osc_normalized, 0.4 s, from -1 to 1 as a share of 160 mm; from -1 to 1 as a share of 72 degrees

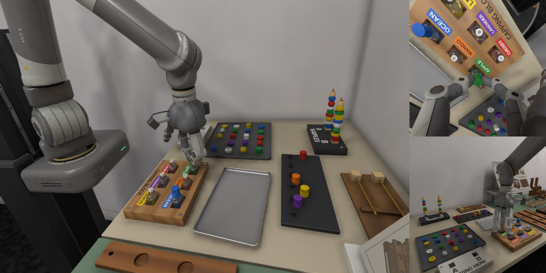R 442 -1 73, -4 6 -100, -62 78 7, 11, tips 0 -18 174, 30 126 156, 0 17 177, -30 126 156. Base. Camera 606 -521 391, -20 88 -43, 98 17 -11

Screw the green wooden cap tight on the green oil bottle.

[0.003, 0.001, -0.008, 0.000, 0.000, -0.312, 1.00, 0.000, 0.000, 0.000, 0.000, 0.000, 0.000, 0.000, 0.000, 0.000, 0.000, 0.000, 0.000, 0.000, 0.000, 0.000]
